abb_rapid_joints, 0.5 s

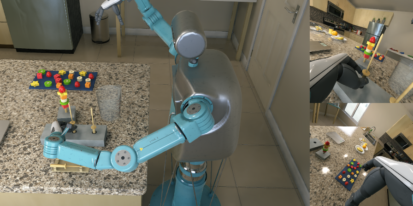R joints 115 58 -49 98 82 -115 35, 448 -348 384, 0 0 -100, 100 0 0, 96, tips 15 -12 123, 21 106 124, 4 106 125. L joints 70 23 -50 49 118 -71 -9, 585 77 77, -50 -70 -50, -81 59 -2, 1, tips 16 -35 124, 16 -57 125, 7 -45 63. Torso joints 298. Base. Camera 258 1056 991, -3 -79 -62, -100 1 4
T_ROB_R: MoveAbsJ [114.5,57.9,-48.6,98.1,82.4,-115.0,34.8], vmax, fine, tool0;
T_ROB_R: g_MoveTo 96.0;
T_ROB_R: Set_thumb [15.0,-12.0,123.1];
T_ROB_R: Set_index [21.2,105.6,124.3];
T_ROB_R: Set_middle [4.0,106.3,125.3];
T_ROB_L: MoveAbsJ [69.9,23.1,-50.4,49.4,117.8,-71.2,-9.2], vmax, fine, tool0;
T_ROB_L: g_MoveTo 0.9;
T_ROB_L: Set_thumb [16.3,-35.4,124.4];
T_ROB_L: Set_index [16.2,-57.5,125.1];
T_ROB_L: Set_middle [6.6,-45.2,63.0];
Set_torso [297.7];
Set_base [0.0,0.0,0.0];

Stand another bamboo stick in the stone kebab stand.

T_ROB_L: MoveAbsJ [68.5,21.6,-49.9,46.0,117.6,-71.4,-12.7], vmax, fine, tool0;
T_ROB_L: g_MoveTo 0.4;
T_ROB_L: Set_thumb [16.5,-42.3,122.4];
T_ROB_L: Set_index [17.1,-50.7,123.0];
T_ROB_L: Set_middle [6.5,-45.1,63.2];
Set_base [0.0,-0.2,0.0];
